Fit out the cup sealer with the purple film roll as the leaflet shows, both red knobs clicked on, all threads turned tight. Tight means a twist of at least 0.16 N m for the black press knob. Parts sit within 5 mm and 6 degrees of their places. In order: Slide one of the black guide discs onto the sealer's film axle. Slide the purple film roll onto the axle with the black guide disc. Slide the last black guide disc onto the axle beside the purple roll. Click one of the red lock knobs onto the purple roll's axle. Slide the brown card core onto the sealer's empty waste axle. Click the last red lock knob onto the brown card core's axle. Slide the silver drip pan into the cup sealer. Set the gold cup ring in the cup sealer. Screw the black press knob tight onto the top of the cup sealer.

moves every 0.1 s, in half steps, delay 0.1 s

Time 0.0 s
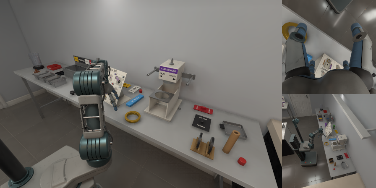C531 R439627430500600500425500566161t500407658i593500658m500593658r407500658e448554359

hold
R500494500
R500482500e500482500
R500464500e500464500
R500452500e500454500
R501448499e500456500
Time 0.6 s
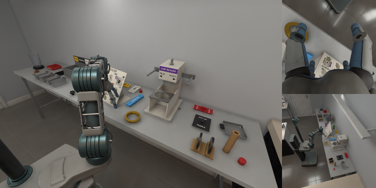C531 R439622430500600500425500566161t500407658i593500658m500593658r407500658e448551359

R500452500e500458500
R500458500e500458500
R500460500e500458500
R500468500e500458500
R500482500e501472501
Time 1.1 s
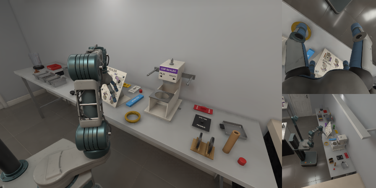C531 R439610430500600500425500566161t500407658i593500658m500593658r407500658e448539359

R500496500e500488500
hold
hold
hold
hold
B501500498
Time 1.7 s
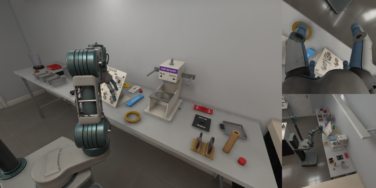C531 R439609430500600500425500566161t500407658i593500658m500593658r407500658e448535359

B503500493
B505500486
B508500480
B511500474
R503500500 B513500469
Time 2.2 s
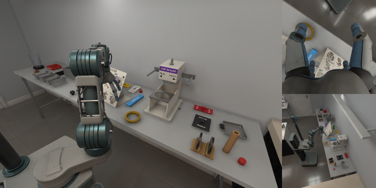C531 R445608431500600500427500569161t500407658i593500658m500593658r407500658e451535359

B515499463
B517499458
B519499454
B521499450
B523499445
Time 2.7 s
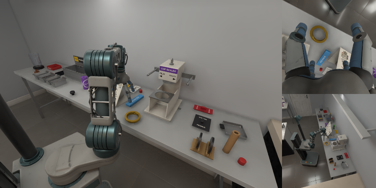C531 R469608429500600500438500579161t500407658i593500658m500593658r407500658e464535357

R503500499 B525499440
B526498436
B528498432
B529498430
B530498427
